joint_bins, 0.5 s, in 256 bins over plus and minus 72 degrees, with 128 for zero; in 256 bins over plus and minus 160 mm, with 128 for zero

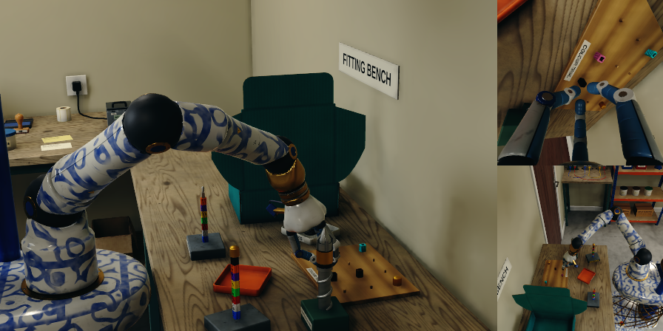R joints -125 -54 -108 110 -77 49 48, 585 -32 912, 37 1 -93, 93 5 37, 17, tips 0 -8 147, 18 11 146, -18 11 146. Torso joints 518. Base. Camera 179 -1391 1554, 18 94 -30, 98 -19 -3

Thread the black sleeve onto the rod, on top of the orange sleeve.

128 127 127 128 127 127 128 31 128 128 128 128 128 128 128 128 128 128 128 128 128
